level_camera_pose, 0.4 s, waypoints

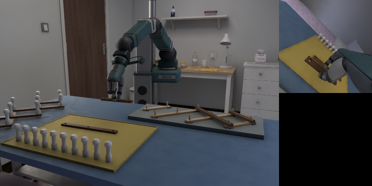R -95 231 942, 0 100 -1, -40 -1 -92, 7, tips 15 30 124, 16 61 125, 6 44 67. Base. Camera 1127, 0 22 98, 100 1 0
R476558486500600499460499408007t500500500i500500500m500500500 B500500500

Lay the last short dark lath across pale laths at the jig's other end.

R480555490500600500461500408000t501505499i501496499
